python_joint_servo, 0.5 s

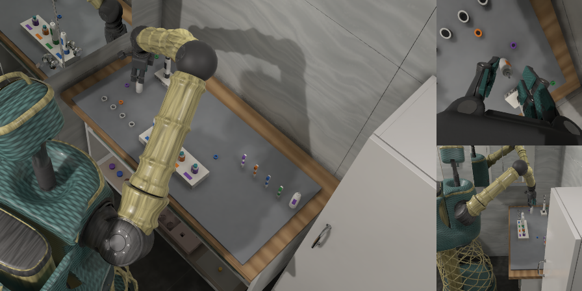R joints 126 -3 41 90 138 41 129, 758 177 119, 10 13 -99, 93 33 14, 46. Torso joints 576. Base. Camera -406 -568 1688, 54 17 -82, 47 -88 13
arm.servo_j([2.205, -0.056, 0.715, 1.572, 2.406, 0.723, 2.244])
arm.gripper.move(0.046)
torso.move(0.576)
base.move(0.000, 0.000, 0.000)

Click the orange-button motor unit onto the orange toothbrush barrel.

arm.servo_j([2.150, -0.084, 0.678, 1.570, 2.370, 0.657, 2.264])
